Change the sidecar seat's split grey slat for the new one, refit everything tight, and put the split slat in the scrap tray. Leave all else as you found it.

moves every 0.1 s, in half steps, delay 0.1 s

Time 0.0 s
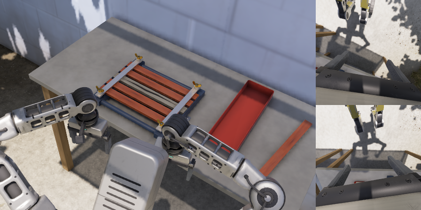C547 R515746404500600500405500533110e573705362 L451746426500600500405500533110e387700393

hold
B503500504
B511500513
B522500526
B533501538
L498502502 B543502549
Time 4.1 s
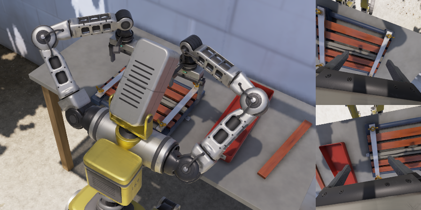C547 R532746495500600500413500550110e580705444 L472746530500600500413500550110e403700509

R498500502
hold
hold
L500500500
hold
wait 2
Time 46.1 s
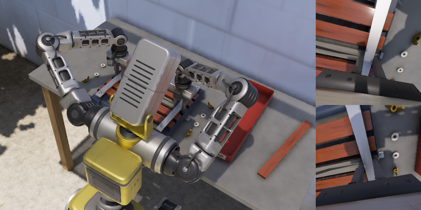C547 R530784509500600500583500444026e571706454 L463783554500600500417500556025e398720524

R502466500 L500466502
R502466500 L500464500
R500470500 L500468498
R500482500 L502482500
L500494500
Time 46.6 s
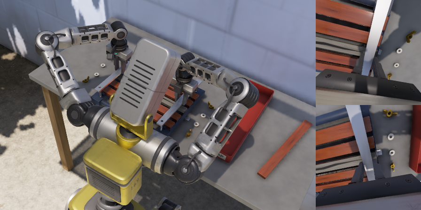C547 R530775509499600500583501444026e571704452 L463775554500600500417500556025e398717522

hold
hold
R517500489 L496500506
R539500476 L493500512
R560498462 L487498519
R573498452 L484498527
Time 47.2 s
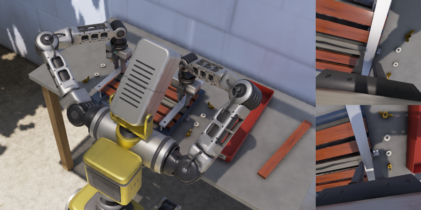C547 R534775507499600500583501444026e574704449 L462775555500600500417500556025e398717522

R579498447e548506431 L478500533
R581500449e544510429 L476500537
R581498449498500498500 L474498540
R581500447 L474498540
R581498449 L474500540
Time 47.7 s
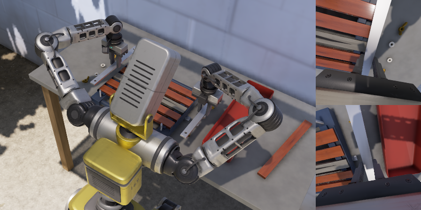C547 R555775493500600500583500445026e588707430 L457775564500600500417500556025e398719523

R581500449 L476504537
R581500449e538550428 L480514531
R579498447e534554430 L485524525
R579498449e528558436 L491530515
R581498449 L496532506
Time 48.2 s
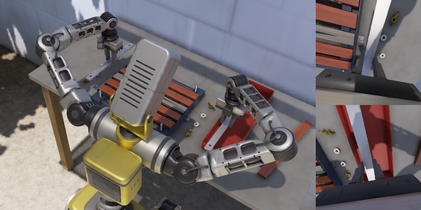C547 R577775479500600500583500445026e598718410 L451778573500600500417500556025e398721524

R583500449 L500536502
R581502449 L500536500
R573512454 L500536498
R562526460 L500534500
R539546476 L500530500
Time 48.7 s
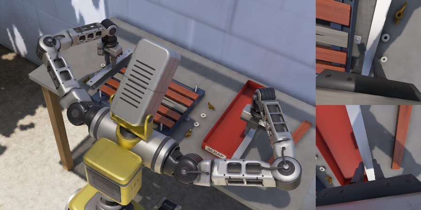C547 R599776466500600500583500445026e601732394 L450788574500600500417500556025e398724526

R515564491 L500526500
R502568500 L500518500
R500560500 L500510500
R498542500e504524498 L498506500
R498522500 L498506500
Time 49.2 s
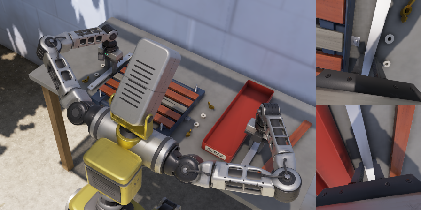C547 R604792463500600500583500444026e602739391 L450794574500600500417500556025e398726526

R500508500
hold
hold
R500502500500500500514 L500500500500500500514
hold
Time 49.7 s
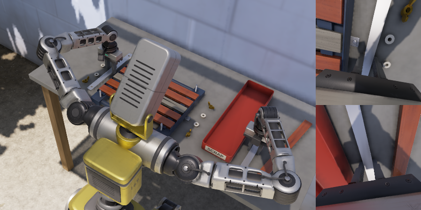C547 R604795463500600500583500445026e603742391 L450795574500600500417500556026e398726527

hold
hold
R500490500
R500470500 L500496500
R500446500 L500490500
R500428500 L500486500
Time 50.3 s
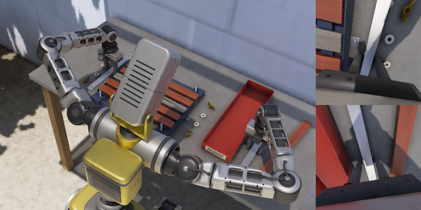C547 R604791463500600500583500445040e603741391 L450794574500600500417500556039e398726527

R492422506500496500500 L500484500
R475426518500490500500 L500480500
R450448533500480500500 L502476500
R423476551500468500500e499454552 L500474500
R404496562500460500500e496450568 L500474500e498498498
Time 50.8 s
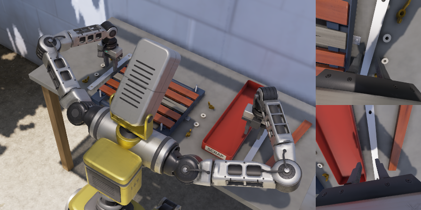C547 R596773468500600500589500454040e602734396 L450789574500600500417500556039e398725526

R398500564500456500500e493454579 L500472500
R398502564500456502500e489460585 L500472500
R400502566500458502500e481462591 L500472500
R400500566500458502500e474466596 L500472500
R398500566500458502500e468472598 L500472500
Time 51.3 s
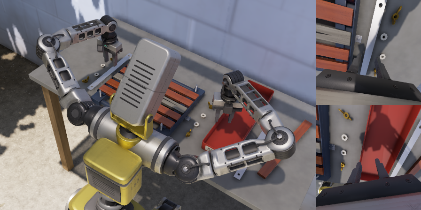C547 R569773485500600499600500492040e600722417 L450781574500600500417500556039e398723525

R398500566502458502500e462476598 L504472498500500500505
R400500566502458500500 L506472498
R400500566502458500500 L510472495500500500509
R398500566500456502500 L514474495
R400500566500456502500 L518476493500500500512
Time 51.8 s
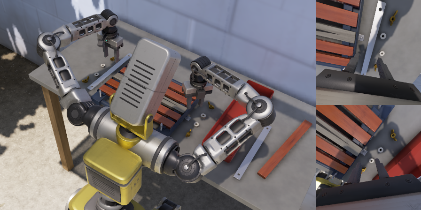C547 R544773501500600500596500528040e588716444 L451774574500600500417500556052e399720524

R400500566502458500500e425500583 L521478491
R400500566502458500500e416502577 L523478489500500500510
R400500566502458502500 L523480491
R402500566500458502500 L522484493500500500508
R402500566502458500500 L519486491
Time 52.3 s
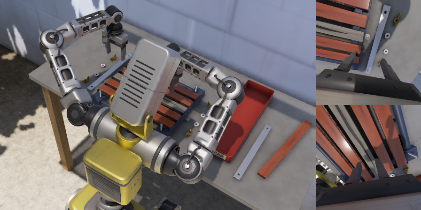C547 R513773520500600499574501567040e566717467 L458768571500600500417500556082e402717524

R415508557502464500500 L515488491500500500508
R440524542502474500500 L514490493
R467532526502486500500 L512492497
R489528511 L508494498
R500516502 L506496498
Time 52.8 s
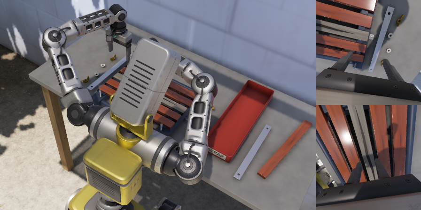C547 R496778531500600500556500583040e546724479 L462765570500600500417500556090e405714524

hold
R500502502500500500500 L500500500
R500500502
hold
hold
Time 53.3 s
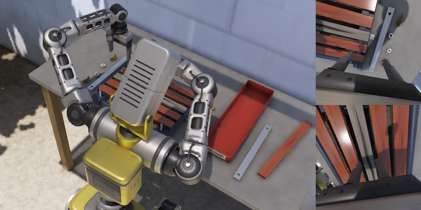C547 R496780532500600500556500583040e546725479 L462765569500600500417500556090e406714524

R502510500
R502520500
R500526500
R500526500
R500524500
R500518500
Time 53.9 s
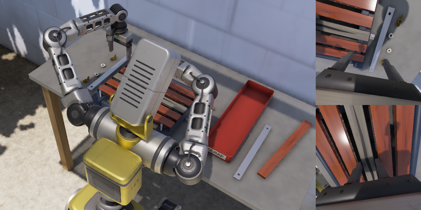C547 R496785532500600500556500583040e546727480 L462765569500600500417500556090e406714524

hold
R500502500
R500500500500500500460
hold
hold
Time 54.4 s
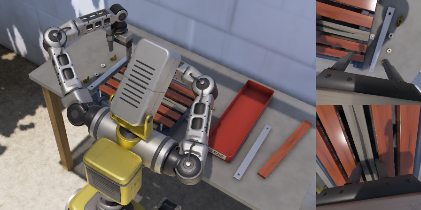C547 R496787532500600500556500583035e547728480 L462765569500600500417500556090e406714524

hold
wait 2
R500486500
R500470500
R500450500
R506438498500502500500
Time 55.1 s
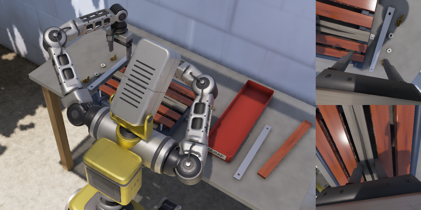C547 R496783532500600500556500583035e546727480 L462765569500600500417500556090e406714524

R529440490500512500500
R559454482500526500500
R591476473500542500500e574470462
R610494467500550500500
R618500465500554500500
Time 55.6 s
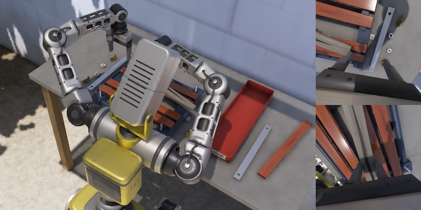C547 R511771527500600501574500567035e556719474 L462765569500600500417500556090e406714524

R620502463498554500500
R618502463498554500500
R618502463498554500500
R618502463500554500500e562496432
R618500465500554498500
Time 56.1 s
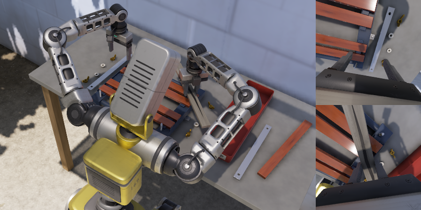C547 R544772517499600500597501522035e579717457 L462765569500600500417500556090e406714524

R618500465498554498500
R620502463498554500500
R620502463500554500500
R618500465500554498500
R612502467500552498500e523508451
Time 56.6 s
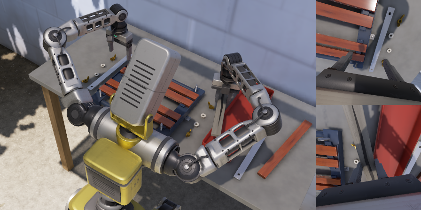C547 R576773507499600500596501471035e593719439 L462765569500600500417500556090e406714524

R598508470500546500500e518508459
R563522480500528500500
R528534492500512498500
R506526498
hold
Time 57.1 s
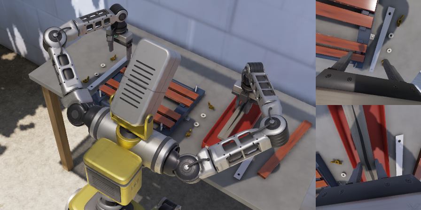C547 R594777502500600500584500445035e598723430 L462765569500600500417500556090e406714524

R500500500
hold
R500502500
R498516500
R500534500
R500548500
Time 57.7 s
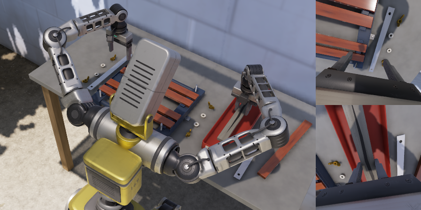C547 R594781502500600500584500445035e598724430 L462765569500600500417500556090e406714524

R500554500
R500546500
R500534500
R500522500
R500514500
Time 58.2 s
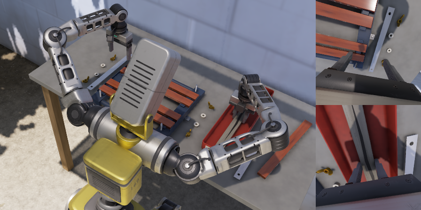C547 R594793502500600500584500445035e600729431 L462765569500600500417500556090e406714524

hold
hold
R500502500500500500517
hold
hold
R500500500
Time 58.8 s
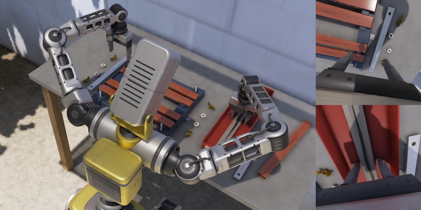C547 R594794502500600500584500445052e600729431 L462765569500600500417500556090e406714524

R500488500
R500468500
R500444500
R500426500e488466497
R517426487500502500500
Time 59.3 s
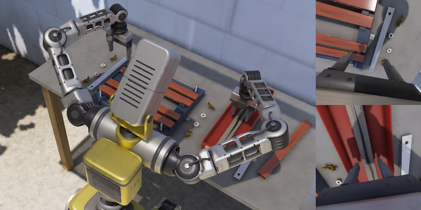C547 R594785502500600500584500445052e599727430 L462765569500600500417500556090e406714524

R546444463500506500500
R573468442500508502504
R590488431498510500500
R596500424498510500508
R598502424500510500500
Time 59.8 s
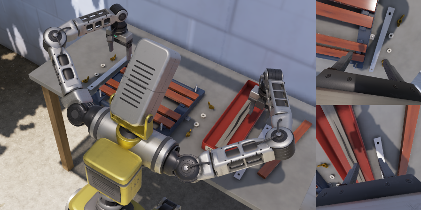C547 R608775491500600500580500441056e601725420 L462765569500600500417500556090e406714524

R598500424500512500500e507516447
R596500424500512498500e503512458
R582512435500510498500
R557534455
R533544476498502500500
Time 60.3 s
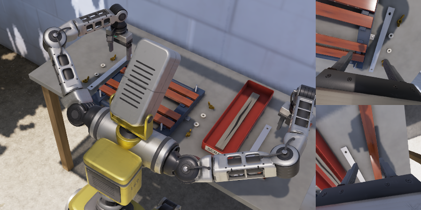C547 R635777470500600501574501432062e603730406 L462765569500600500417500556090e406714524

R513538489
R502524498
hold
hold
hold
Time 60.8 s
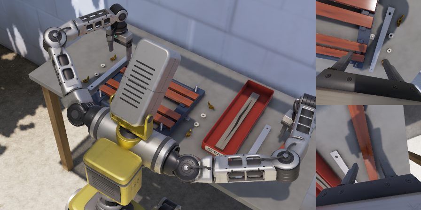C547 R638784468500600500573500432062e604734405 L462765569500600500417500556090e406714524

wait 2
R500514500
R500530500500502500500
R500542500
R500542500
R500534500
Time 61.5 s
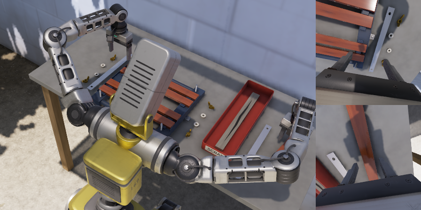C547 R638788468500600500573500432062e604736404 L462765569500600500417500556090e406714524

R500524500
R500512500
hold
R500500500
R500500500500500500460
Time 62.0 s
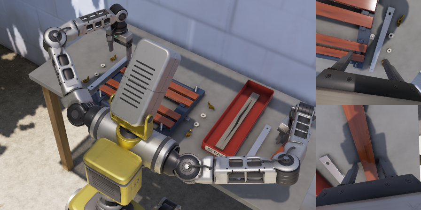C547 R638795468500600500573500432062e605737404 L462765569500600500417500556090e406714524

R500500500500500500460
R500500500500500500460
R500500500500500500490
R500500500500500500490
R500500500500500500490
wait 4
R500478500
R500452500
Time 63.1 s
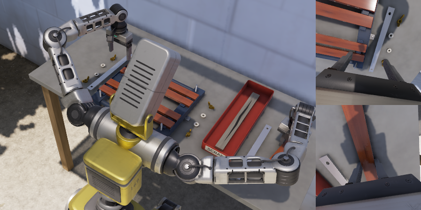C547 R638795468500600500573500432035e605738404 L462765569500600500417500556090e406714524

R500426502
R494414502500498500500
R467422516500488500500
R434442530500476500500
R406468544500468500500
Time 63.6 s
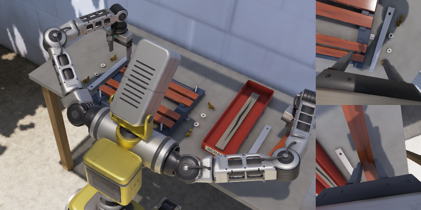C547 R635777469500600500575500434035e603732405 L462765569500600500417500556090e406714524

R391488549500462500500e497484516
R385500551500458500500e495480524
R383500553500458502500e494478534
R383500555500460502500e493478545
R383500553500460502500e489476553
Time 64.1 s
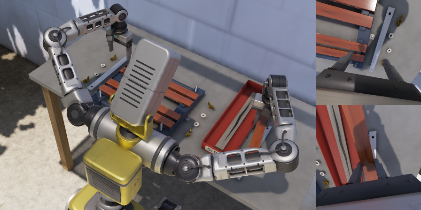C547 R606773482500600500593500464035e602727411 L462765569500600500417500556090e406714524

R383500553500458502500e486476561
R383500553500458500500e480476569
R383500553500460500500e474476574
R383500553502460502500e469478578
R383500553502460502500e461482582
